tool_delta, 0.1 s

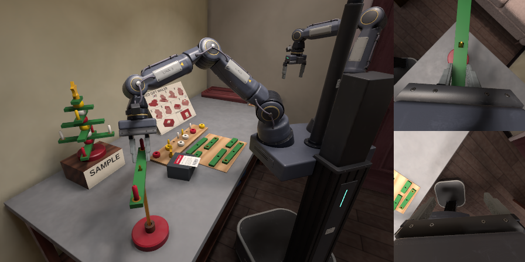R 571 280 1267, 0 100 0, 96 0 28, 110. L -178 370 544, 8 88 -46, -99 0 -17, 30. Base. Camera 656, -1 45 89, 100 1 0

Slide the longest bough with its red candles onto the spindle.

R500500500500500500500 L481500537500500500470 B500500500
